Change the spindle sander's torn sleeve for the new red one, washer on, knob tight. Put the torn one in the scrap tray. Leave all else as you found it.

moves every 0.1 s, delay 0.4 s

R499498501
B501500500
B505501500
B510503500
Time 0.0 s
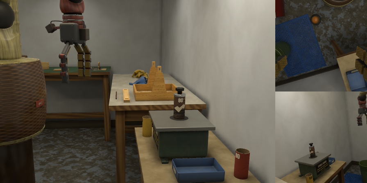C511 R451530471500600500522500598132e395384517

B515504500
B520505500
B525506500
B529508500
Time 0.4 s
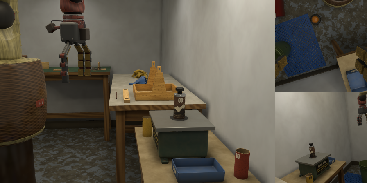C511 R451530471500600500522500598132e396384517

B532508500
B535509500
B538510500
B541510500
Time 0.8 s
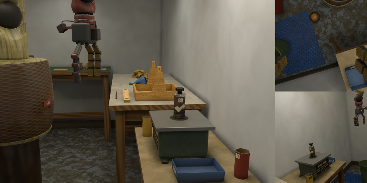C511 R461530471500600500522500598132e405384517

B542510500
B542511500
B542511499
B542510499
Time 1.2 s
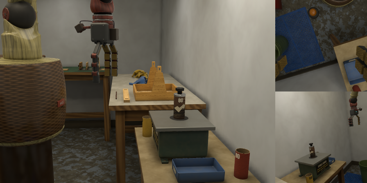C511 R476530471500600500522500598132e419384517

B541510500
B539510500
R499499501 B536509500
B533508500
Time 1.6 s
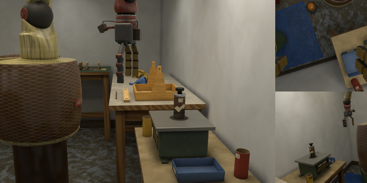C511 R494530472500600500522500598132e437384518

B529508500
B525507500
B520505500
B516504500
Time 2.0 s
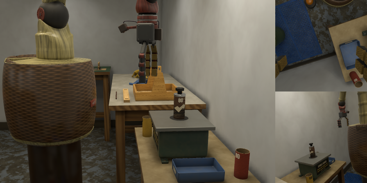C511 R510530472500600500522500598132e453383518

B511503500
B506502500
hold
hold
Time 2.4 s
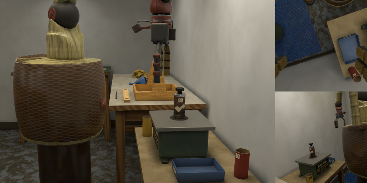C511 R520530472500600500522500598132e464383519

hold
hold
hold
R503499510500505500460
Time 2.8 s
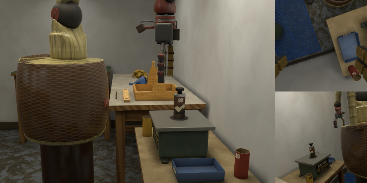C511 R522530473500600500522500598132e467383519

R505499521500512500460
R508500535500520500460
R510501545500526500500
R513501551500529500500
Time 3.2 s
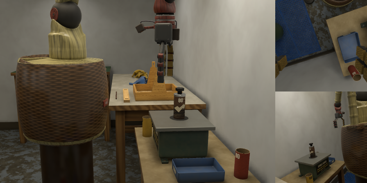C511 R522530473500600500523500597132e467384519

R514501552500530500460
R514502552501531500460
R514502552501531499460
R514502552501531499460
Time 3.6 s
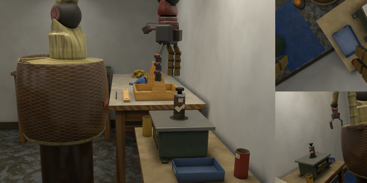C511 R527531487500600499551501586127e469382524

R513502552501531499468
R514502552501531499500
R514502552501531500500
R515502552501531500500
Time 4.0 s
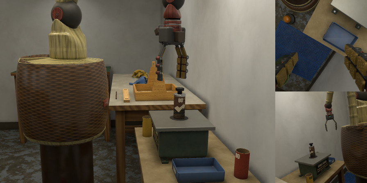C511 R533532509500600499583501556092e471382534

R515502552501531499500
R514503551501532499500
R514503551501532499500
R514504551501531500500
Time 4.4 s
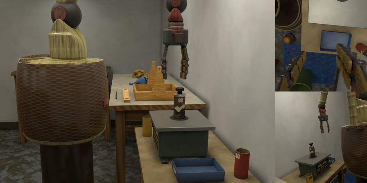C511 R540534530500600499599501514065e475382543

R514504550501531500500
R514505548501530499500
R513505544501527499500
R509503533501521499500
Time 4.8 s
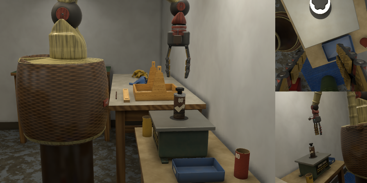C511 R546535552500600499595500470065e479384553

R505501522501514500500
R502499510501507499500
hold
hold
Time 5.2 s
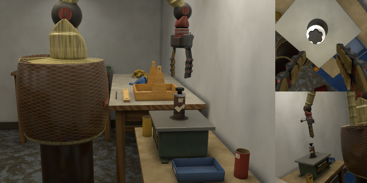C511 R552538571500600499576500435065e485388562

R498499498501500500500
R499499499
R499504500500500500489
R498511501500500500500
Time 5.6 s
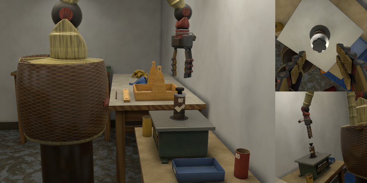C511 R554539575500600499569499428065e486389565

R497520502
R499524502
R499524501
R498522500
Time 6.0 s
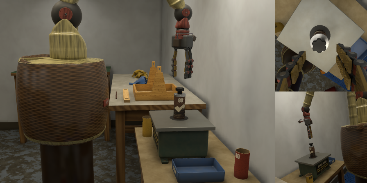C511 R553540576500600500569500428065e487389565

R497519499
R498516499
R499510499501501500475
R499504499
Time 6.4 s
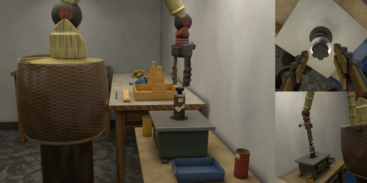C511 R554550576500600500569500428054e492395566

R499499499500500499500
hold
hold
hold
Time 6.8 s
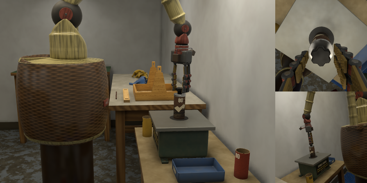C511 R553557576499600501569501427054e496399567

hold
hold
hold
R499498499500489500500
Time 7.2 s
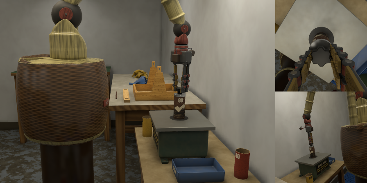C511 R553557577500600500569500428038e496399567

R499498499500476500500
R499498499500461500500
R499498499500450500500
R499498499501444500500
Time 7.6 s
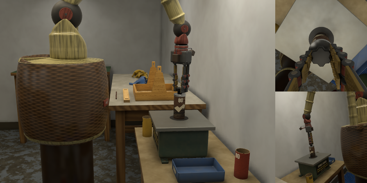C511 R553557577500600500570500428037e496399567

R499498499501443500500
R499498499501443500500
R499498499501443501500
R499498499501443501500
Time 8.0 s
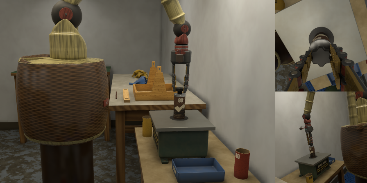C511 R553557577500600500598500479037e496399567

R499498499501444501500
R499498499500444501500
R499498499500443501500
R499498498501443501500
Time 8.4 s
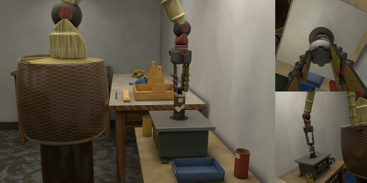C511 R553557577500600500582500557037e496399567

R499498498500443501500
R499498498500443501500
R499498498501443500500
R499497498500443500500
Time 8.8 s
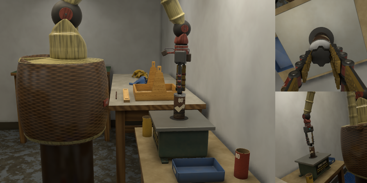C511 R553557577500600499516501599037e496399567

R499497498500443501500
R499497498500443501500
R499497498500443501500
R499497498500443501500
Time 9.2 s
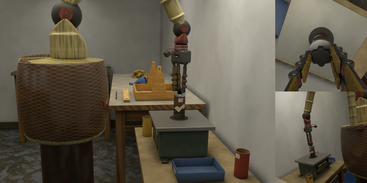C511 R553557577501600499440501580037e496399567

R499497498500443501500
R500497498500443501500
R500497498500443501500
R500497498500443501500
